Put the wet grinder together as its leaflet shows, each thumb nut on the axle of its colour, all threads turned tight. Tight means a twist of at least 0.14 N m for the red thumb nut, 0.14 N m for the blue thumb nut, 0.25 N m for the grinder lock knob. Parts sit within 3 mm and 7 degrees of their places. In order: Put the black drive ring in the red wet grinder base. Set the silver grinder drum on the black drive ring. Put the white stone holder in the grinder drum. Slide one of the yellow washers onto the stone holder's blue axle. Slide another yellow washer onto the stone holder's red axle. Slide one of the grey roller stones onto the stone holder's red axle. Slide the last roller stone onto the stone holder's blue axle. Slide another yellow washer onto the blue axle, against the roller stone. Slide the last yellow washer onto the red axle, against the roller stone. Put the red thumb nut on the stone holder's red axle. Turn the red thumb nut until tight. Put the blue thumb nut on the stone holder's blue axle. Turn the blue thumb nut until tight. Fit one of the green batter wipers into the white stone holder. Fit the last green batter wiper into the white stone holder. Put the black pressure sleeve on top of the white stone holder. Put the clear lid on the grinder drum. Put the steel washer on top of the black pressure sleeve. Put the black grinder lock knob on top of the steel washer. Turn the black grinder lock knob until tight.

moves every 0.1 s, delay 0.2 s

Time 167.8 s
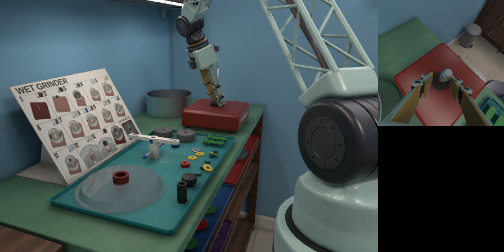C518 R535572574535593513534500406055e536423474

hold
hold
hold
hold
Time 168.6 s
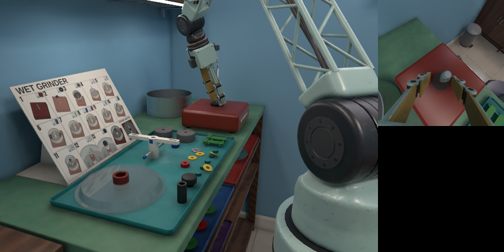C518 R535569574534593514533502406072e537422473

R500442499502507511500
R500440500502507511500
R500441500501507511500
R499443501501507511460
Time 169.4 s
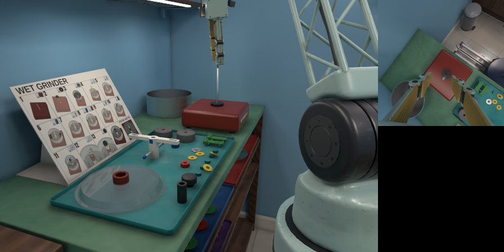C518 R534525576509598516512515402059e552404453

R484515551500508513500
R480525548501508513500
R476532545501508513500
R476535544501508513500
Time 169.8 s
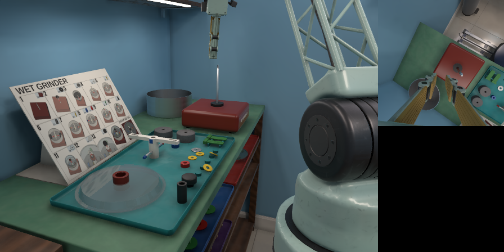C518 R530525593495599516499516401030e555412465

R475536543501508514500
R475536543502508514500
R475536543502507514500
R475536543501507514500
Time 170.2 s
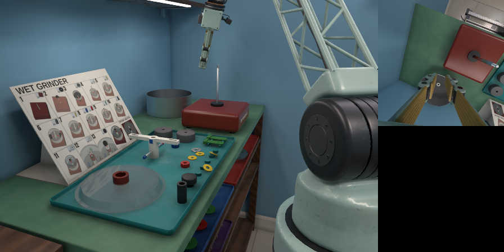C518 R520538611480597516485513402030e555426482

R475536543500508515500
R475536543500508515500
R475535543500507515500
R476534541500507514500
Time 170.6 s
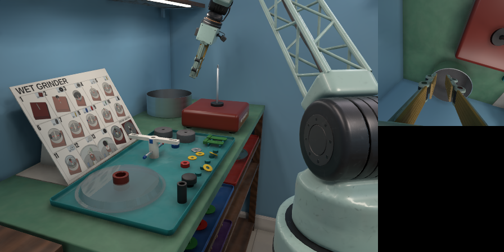C518 R510552628466592517473507404030e555444498

R481527533500506512500
R486519522501504509500
R493510512
R497504505502501503500
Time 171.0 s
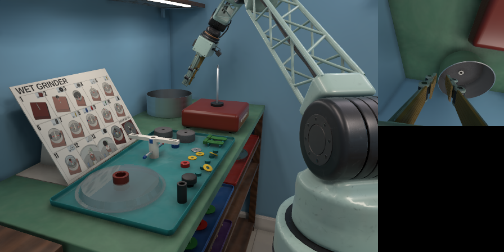C518 R502564643454587517464500407030e555465513

hold
hold
hold
R500501500
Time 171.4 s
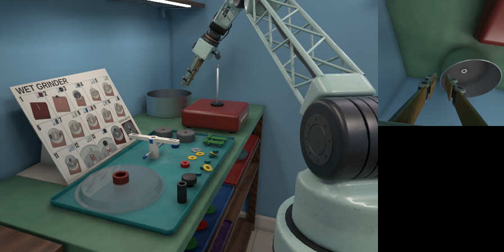C518 R501565645451585519463500407030e556468514

R499502500
R494512502499500498500
R487523505498501495500
R481534507498501492500
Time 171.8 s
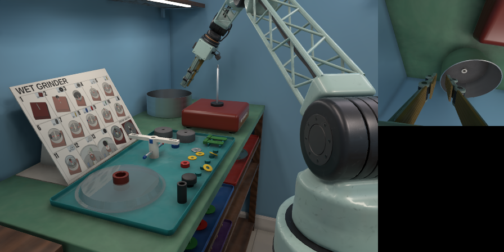C518 R501566645451585520463500407030e556468514

R479536507498500491500
R481536506498500492500
R484534506498500492500
R487527504498501494500
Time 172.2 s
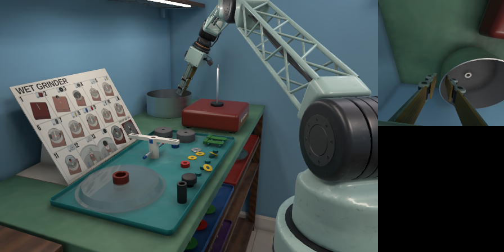C518 R494579648460590516463500407030e549480519

R490522503499501495500
R494513502500500497500
hold
R501501501
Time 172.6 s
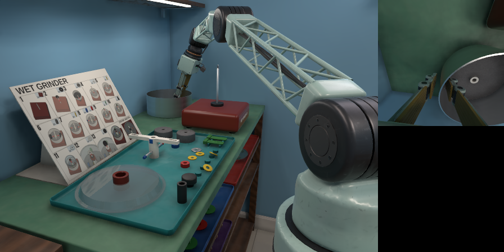C518 R489589649468594513462500407030e541495523

hold
hold
hold
R500500500500500500470
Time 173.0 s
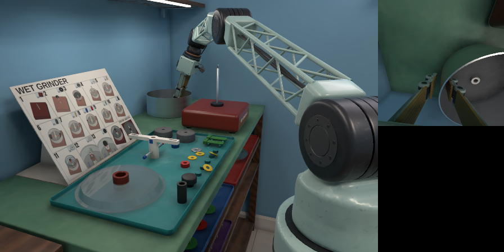C518 R489590650468594514463501407030e540497524

hold
hold
hold
hold
hold
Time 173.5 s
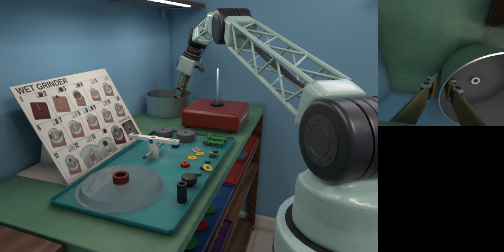C518 R489590650468594514463501407015e540497524

R500499501500501500500
hold
hold
hold
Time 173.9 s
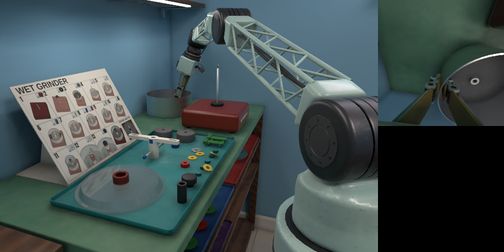C518 R489590649468594513464501407005e540497524

R500494500502502500500
R499487498505502498500
R498477496509502497500
R497469494513502495500
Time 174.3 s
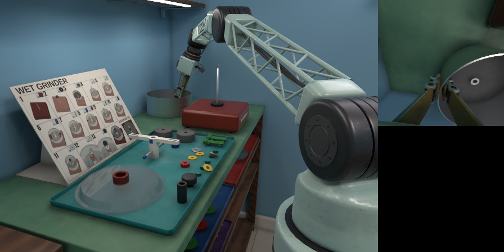C518 R489590649469594514464502407005e540495523

R497465491515502494500
R495463488517501493500
R494463485516501493500
R493464483516500493500
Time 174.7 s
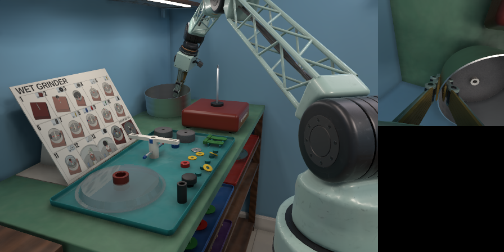C518 R488580647475592531463520409005e538472513

R492467481515500493500
R492469480515500494500
R492475481512500495500
R493481485509500496500
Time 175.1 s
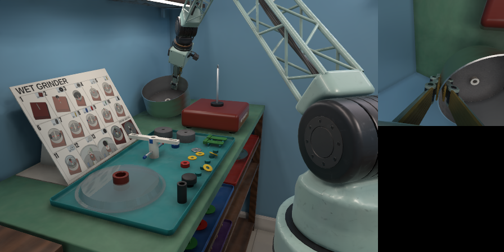C518 R486567640483584552466545417005e533448497

R494486488506500496500
R495487488506500496500
R495488488505500497500
R495489489505500498500
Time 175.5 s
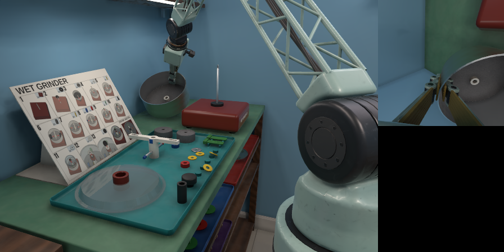C518 R483560635488576564469558425005e530437486

R497491490504500498500
R496491490504500498500
R496491490504500498500
R497492490504500498500
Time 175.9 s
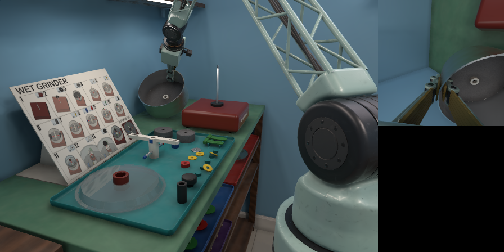C518 R482557631491570571471566431004e528432481

R497492489504500499500
R497492488504500498500
R496492487505501498500
R497492487505501498500
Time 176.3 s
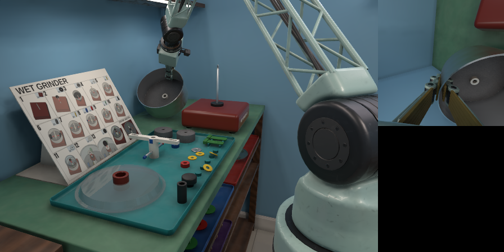C518 R480554628493565576474572436004e526429477

R497493487504501498500
R496492484506500497500
R493489479509500496500
R496484474510500496500
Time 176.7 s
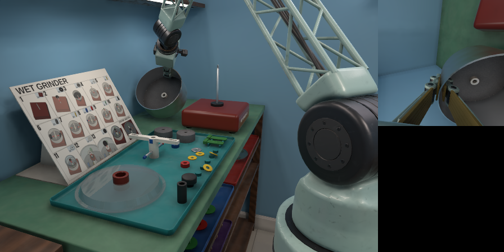C518 R478551623495558581476579443004e523427473

R504477470507501496500
R513468465505501497500
R519457461504501497500
R520451458504501498500
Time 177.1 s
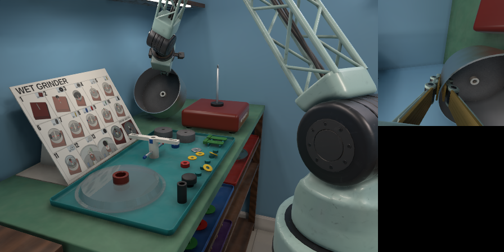C518 R477545612498544590482588457004e519423466

R522454458503502498500
R523456458
R523461458501501501500
R525463462
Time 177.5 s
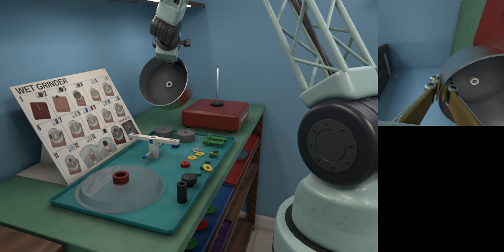C518 R485529594500539592486591462004e525410451

R528466467500503501500
R532471477498506500500
R533475487499508501500
R535480495499510502500
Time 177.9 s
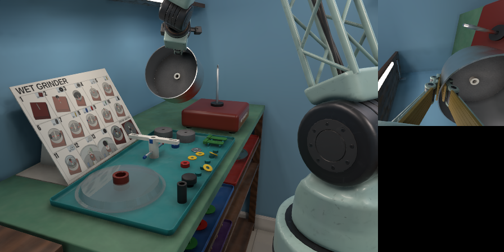C518 R495518579501540592485591461004e534399434

R537482499499511503500
R538482499498511502500
R538480500500511502500
R537481500500510502500
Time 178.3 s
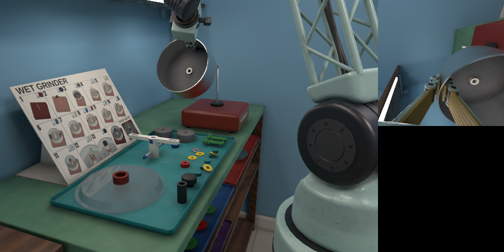C518 R510513576513543589478589460004e540394427

R537483500500511502500
R535483499499510501500
R529484500500509501500
R523486500501507501500
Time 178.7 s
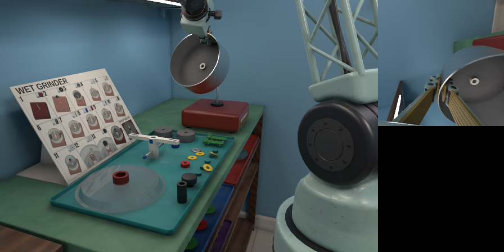C518 R525508575525544586472589463004e544392425

R515489500501505502500
R509491499
R504493499
hold
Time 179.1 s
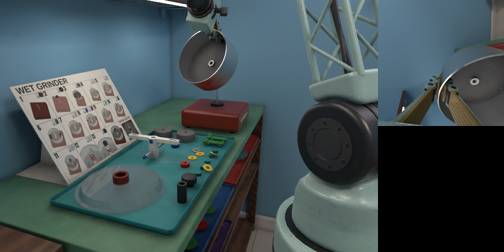C518 R533506575532543584469589467004e546392424

hold
R500496498499501501500
hold
hold
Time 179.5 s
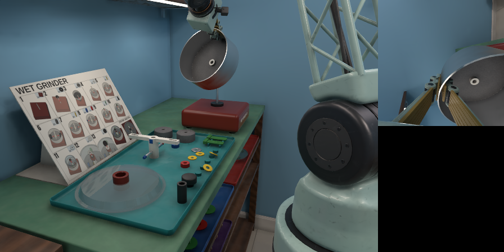C518 R534505575533542585468589468004e547392424

hold
hold
R504497500497500501500
R507496502498500502500
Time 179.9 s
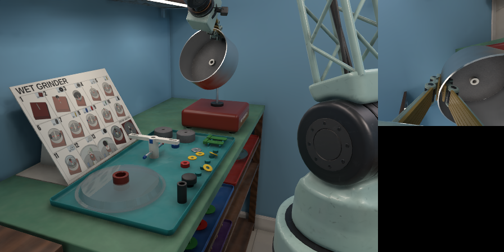C518 R534505575533542584468589468004e546392424

R509497504499500503500
R508499503498500503500
R506501502496500503500
R505500502496500504500
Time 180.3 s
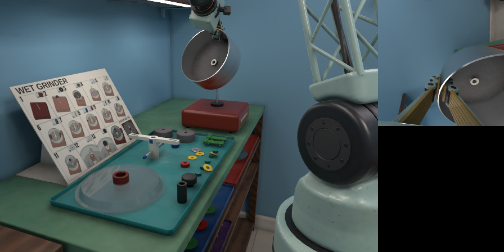C518 R537506577532544584467588466004e548392424

R505501503496500505500
R505502503495500505500
R506502504494500506500
R506504505494500507500
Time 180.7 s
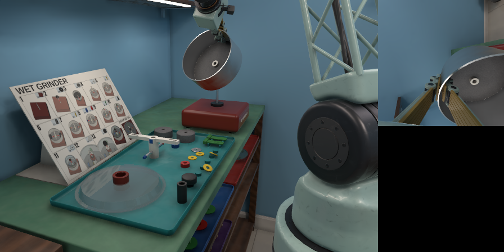C518 R539507578530551581463584461004e550391424

R508505507492500509500
R508507508491500510500
R508508508491500510500
R507509506494500509500
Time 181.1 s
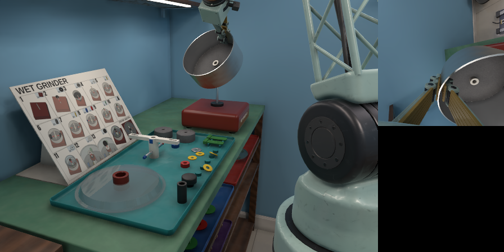C518 R542509582525563573454574451004e554391425

R507508506493501508500
R506509506492501508500
R506510506492501508500
R506510505493501509500
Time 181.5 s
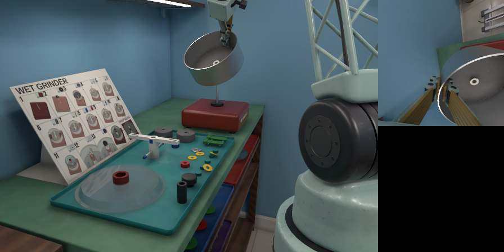C518 R546512585516574565446562443004e558392429

R506511506493501510500
R506513506491501510500
R507514506491501510500
R505513505492501509500
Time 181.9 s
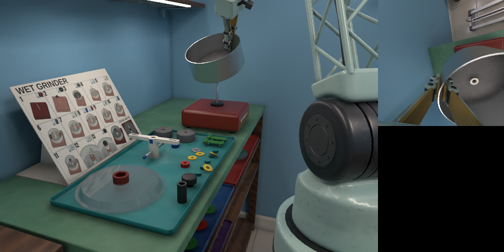C518 R549515588506583555439547436004e561394435

R505513503493502508500
R503512502494502507500
R503512502494502506500
R502514502494501506500
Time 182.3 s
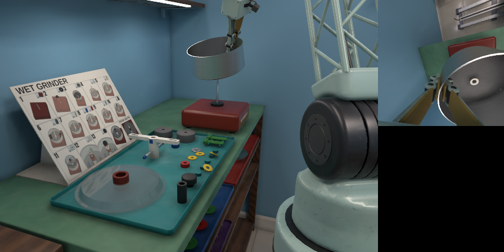C518 R551520591495589545435531431004e565398444

R502515501495502505500
R501517501497502505500
R501517501497502504500
R501519501497502504500
